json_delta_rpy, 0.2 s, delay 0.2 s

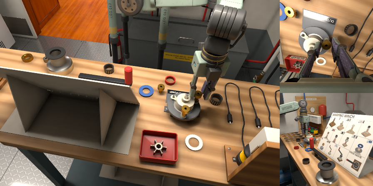R 632 303 93, 0 0 -100, -25 97 0, 30. Base. Camera 1083 185 587, -63 -10 -77, -18 98 2

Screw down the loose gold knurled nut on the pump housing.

{"arm": {"position": {"x": -0.6, "y": 0.2, "z": -0.1}, "rotation": {"roll": 0.0, "pitch": 0.0, "yaw": 21.0}}}
